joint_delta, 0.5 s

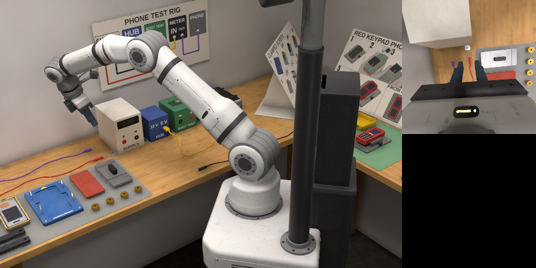R joints 16 47 66 -19 77 123, 657 -238 159, -24 -26 -94, -73 68 0, 27. Torso joints 450. Base. Camera -111 1157 976, 23 -84 -50, -97 -24 -4

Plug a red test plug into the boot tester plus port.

R501563534495407539500 B500500500
